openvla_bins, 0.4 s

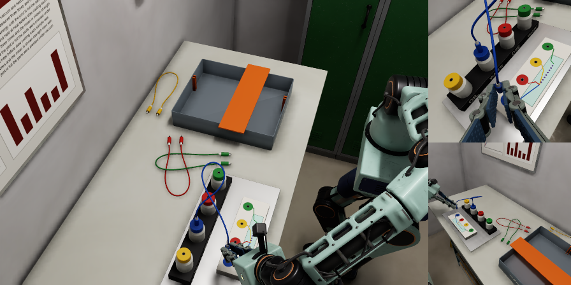R 41 264 1086, -38 2 93, 85 -38 36, 11. Base. Camera 1105, 0 -67 -74

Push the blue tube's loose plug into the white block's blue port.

132 143 141 129 128 125 0 128 128 128
